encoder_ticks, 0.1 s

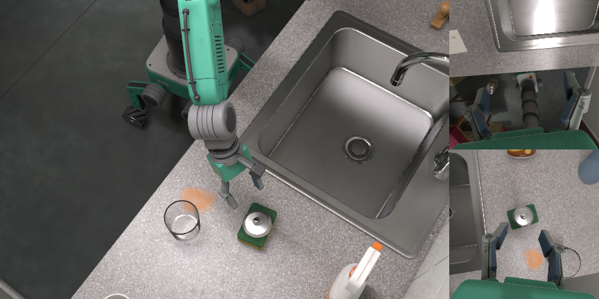R joints 136 5 -43 92 57 -34 -50, 552 -621 322, 40 -19 -90, -43 -90 0, 58. L joints 119 0 74 80 122 81 -107, 471 -55 372, 0 0 -100, 0 -100 0, 116. Torso joints 342. Camera 736 -965 1403, -23 35 -91, 89 46 -5
3591,2109,1553,3097,2693,1660,1485,58,3407,2051,2888,2957,3436,2973,829,116,342

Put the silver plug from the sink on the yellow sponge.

done
